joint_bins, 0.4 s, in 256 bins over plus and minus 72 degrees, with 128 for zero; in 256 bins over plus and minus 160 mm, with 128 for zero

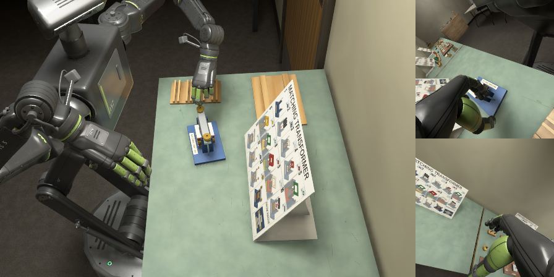R joints 35 115 15 107 118 -94 22, 283 -399 501, 0 0 -100, 100 0 0, 96, tips 15 -12 123, 21 106 124, 4 106 125, -13 107 122, -28 104 102. L joints 84 73 -97 125 113 -57 -59, 310 201 123, 1 -1 -100, 15 99 0, 43, tips 15 -17 124, 24 -76 126, 7 -74 124, -10 -40 66, -21 -39 60. Torso joints 443. Base. Camera 610 -888 1234, -17 62 -77, 98 19 -6

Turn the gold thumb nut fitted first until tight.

128 128 128 128 129 128 128 255 128 128 128 128 128 128 128 128 128 128 128 128 128 128 128 133 112 125 117 130 131 133 115 128 128 128 128 128 128 128 124 130 128 128 128 128 128 128 127 128 128 128
